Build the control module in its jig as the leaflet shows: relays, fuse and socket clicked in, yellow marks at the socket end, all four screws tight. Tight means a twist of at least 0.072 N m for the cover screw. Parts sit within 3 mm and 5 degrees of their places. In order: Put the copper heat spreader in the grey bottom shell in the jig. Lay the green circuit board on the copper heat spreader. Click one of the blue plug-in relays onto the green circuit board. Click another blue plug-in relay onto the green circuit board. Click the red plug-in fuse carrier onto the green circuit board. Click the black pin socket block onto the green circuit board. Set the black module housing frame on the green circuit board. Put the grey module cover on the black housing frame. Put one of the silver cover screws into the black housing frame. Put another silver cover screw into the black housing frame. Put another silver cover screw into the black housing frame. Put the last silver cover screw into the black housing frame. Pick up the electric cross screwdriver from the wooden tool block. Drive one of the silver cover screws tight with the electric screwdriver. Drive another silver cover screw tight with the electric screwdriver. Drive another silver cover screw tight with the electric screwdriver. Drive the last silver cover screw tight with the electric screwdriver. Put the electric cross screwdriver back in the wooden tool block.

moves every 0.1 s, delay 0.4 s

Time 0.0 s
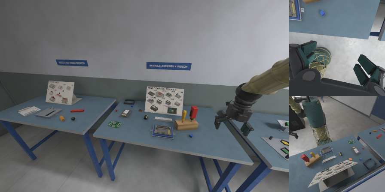C526 R616603349500600499592500462112e585468262 E523527

hold
B500500502
B500500508
B500500517
B500500525
R498500501 B500500533
B500500541
R499500501 B500500548
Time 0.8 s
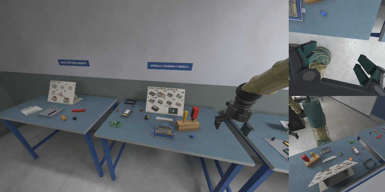C526 R616603349500600499592500462112e585468262 E523527

B500500554
B500500560
B500500565
R498499501 B500500569
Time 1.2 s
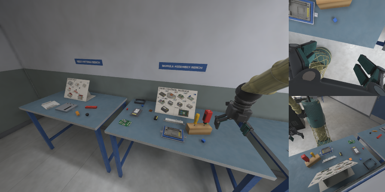C526 R616603349500600499592500462112e586468261 E523527

B500500574
B500500577
B500500579
B500500580
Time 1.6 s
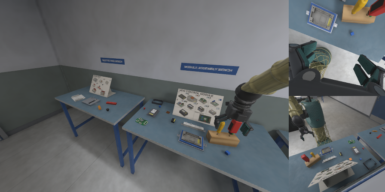C526 R616603350500600499592500462112e586469260 E523527

B500500580
B500500580
B500500579
B500500577
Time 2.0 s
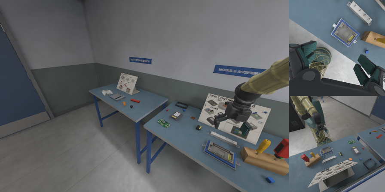C526 R616603350500600499592500462112e586469260 E523527

B500500574
B500500570
B500500565
R500500499 B500500560
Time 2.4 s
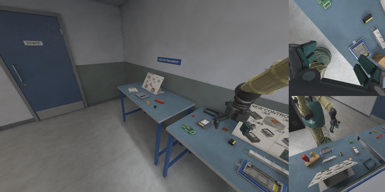C526 R616603350500600499592500462112e586468260 E523527

B500500554
B500500547
B500500540
R501499499 B500500533
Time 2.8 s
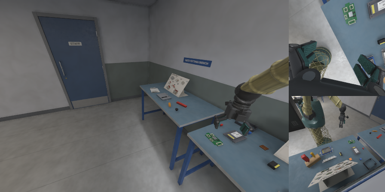C526 R616603350500600499592500462112e586469260 E523527

B500500525
B500500516
R501500498 B500500508
B503500502
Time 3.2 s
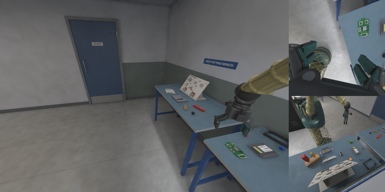C526 R616603349500600499592500462112e585468262 E523527

B509500500
B518500500
B527500500
B535500499
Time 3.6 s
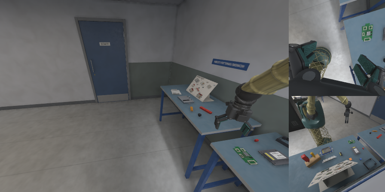C526 R616603349500600499592500462112e585468262 E523527

B542500499
B550500500
B555500500
B559500500
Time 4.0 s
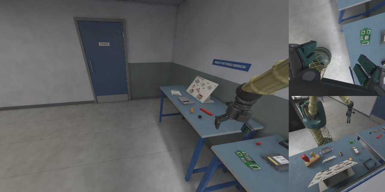C526 R616603349500600499592500462112e584468260 E523527

B564500501
B566500501
B566500501
B566500501
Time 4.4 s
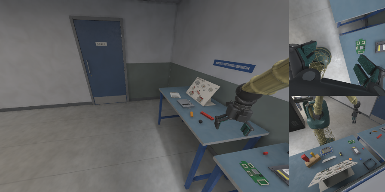C526 R616603349500600499592500462112e584468259 E523527

B564500500
B561500500
B556500500
B551500500
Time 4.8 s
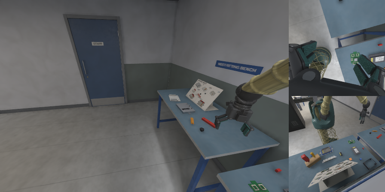C526 R616603349500600499592500462112e585468262 E523527

B545500501
B537500501
B529500500
B520500500
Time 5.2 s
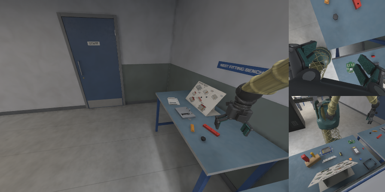C526 R616603349500600499592500462112e584468259 E523527

B511500500
B504500498
B500500491
B499500481
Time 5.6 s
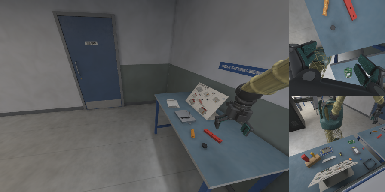C526 R616603349500600499592500462112e584468261 E523527

B499500470
R501500499 B500500459
R501500499 B500500450
B499500443
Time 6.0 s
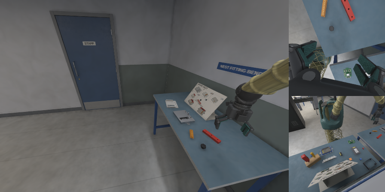C526 R616603349500600499592500462112e585468263 E523527

R500499499 B499500436
R500499498 B500500430
B500500426
B500500423
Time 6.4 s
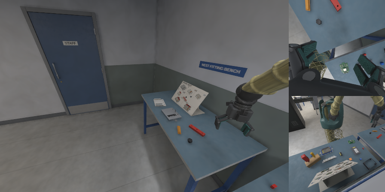C526 R616603349500600499592500462112e584468264 E523527

B500500423
B500500423
B500500426
B500500430
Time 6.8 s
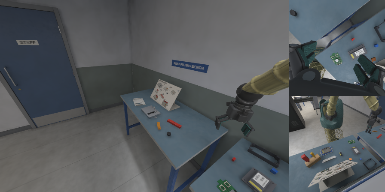C526 R617603349500600499592500462112e584468264 E523527

B500500434
B500500441
B500500449
R499500501 B500500459
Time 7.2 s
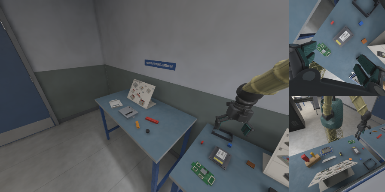C526 R616603349500600499592500462112e584468264 E523527

B500500468
R498500501 B500500478
R498499501 B500500489
R498499502
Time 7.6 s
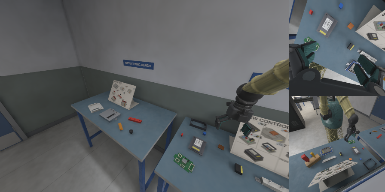C526 R616603349499600499592500462112e584468263 E523527

hold
hold
hold
hold
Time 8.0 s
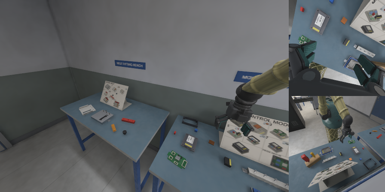C526 R616603349500600499592500462112e585468262 E523527

E491502
E470507
E439514
E406522
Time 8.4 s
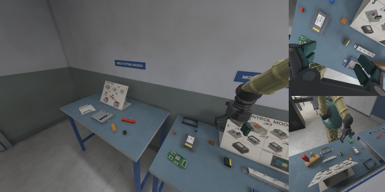C526 R616603349500600499592500462112e585468262 E523527

E380529
E363533
E358534
E364532
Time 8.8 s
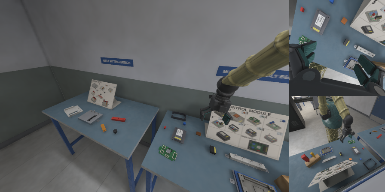C529 R595602367500600499597500477112e578467276 E513529

E382527
E411521
E446513
hold
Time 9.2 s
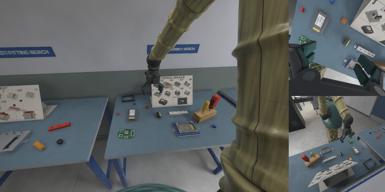C537 R499598397500600499594500535112e536464312 E480537

hold
hold
hold
hold
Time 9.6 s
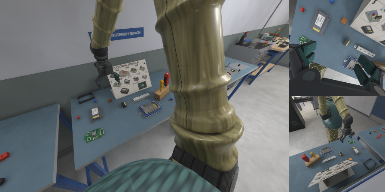C542 R436596386501600499574500567112e502462321 E458542

hold
R499504502500504500460
R497509504500509500460
R494514506500513500460
R492517508500516500473
R492518509500518500500
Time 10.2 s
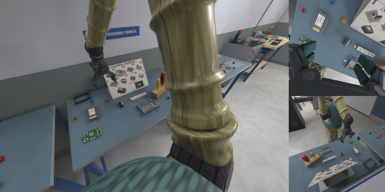C542 R433596385501600499573500569112e500462321 E457542

R493518509500518500500
R493518509501518500500
R493518509501518500500
R492518508500518501500
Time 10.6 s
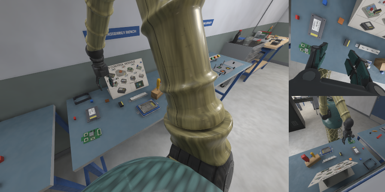C542 R431602388501600499584500554059e493465322 E457542

R492518509500518501500
R492519509500518500500
R492519508500518500500
R493518509501518500500
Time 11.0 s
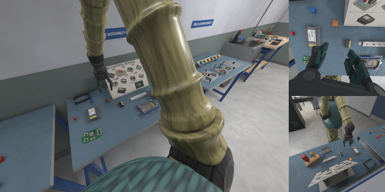C542 R427611393501600499597500524060e480472324 E457542

R494518509501518500500
R493518509500517500500
R493518509500517500500
R492519509501518500500
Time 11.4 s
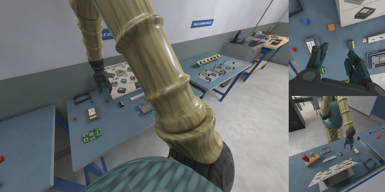C542 R424619396500600499600500500060e472477325 E457542

R492518509501518501500
R493518508500518501500
R493518508500518500500
R493519509501518500500
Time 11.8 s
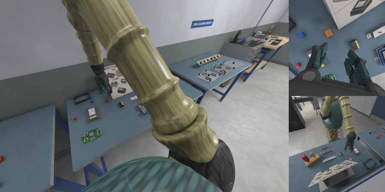C542 R421628401501600499595499469060e461486327 E457542

R492519509501518500500
R493518508500518500500
R493518509500518500500
R493518509500517500500
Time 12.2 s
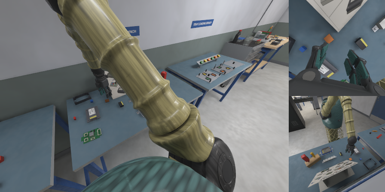C542 R418635404500600499584499446060e455492328 E457542

R493517508501516500500
R494515507501514501500
R495512506501512501500
R497508504500509500500
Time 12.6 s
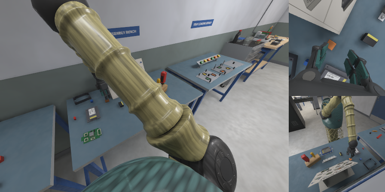C542 R415644409500600499566499425060e447501330 E457542

R497505502500505500500
R498502501500503500500
R500501500
hold
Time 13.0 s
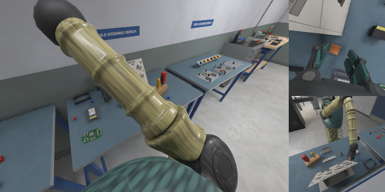C542 R412651412500600500548500412060e442509331 E457542

hold
hold
hold
hold
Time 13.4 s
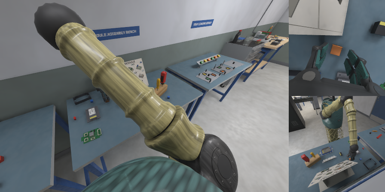C542 R411652413500600500543500410060e441511331 E457542

R499507500
R499514501
R499516501
R499512501
R499509500
R499506500
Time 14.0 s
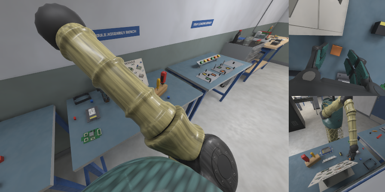C542 R411653413500600500543500410060e441512332 E457542

hold
hold
R500499499501501501467
hold
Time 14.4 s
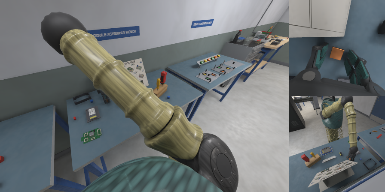C542 R411660413500600500543499410060e440516334 E457542

R500500500500500500500
R500500500
hold
hold
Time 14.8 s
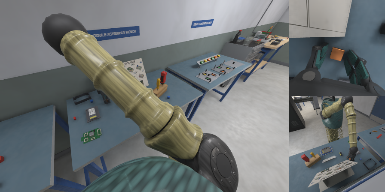C542 R411660413500600500542500409058e440516334 E457542

R501489499
R505478497
R517476489500499500500
R530481480500498500500
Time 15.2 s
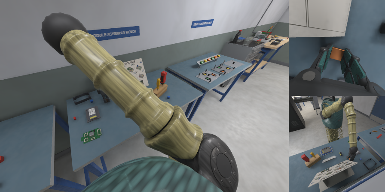C542 R411660413500600500542500409036e440516334 E457542

R538483476500498500500
R541484475499498499500
R542485475499498499500
R543486476
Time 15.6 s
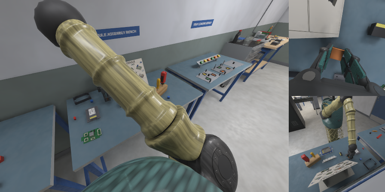C542 R416652410499600501543501410036e443509331 E457542

R546489480500498499500
R550493485499498499500
R552498492499498499500
R552502497500498500500
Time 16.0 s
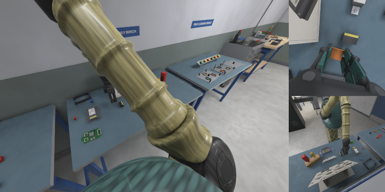C542 R434645399499600501546501411036e452494327 E457542

R551504499500498500500
R552504499500498499500
R551503499500498499500
R552503499500498499500
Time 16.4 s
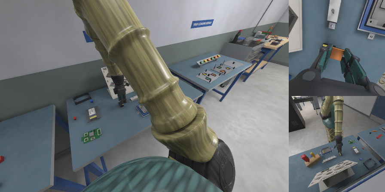C542 R456643394499600501549501413036e465484329 E457542

R552504499500498499500
R551504499500498499500
R548504499
R544504499500499499500
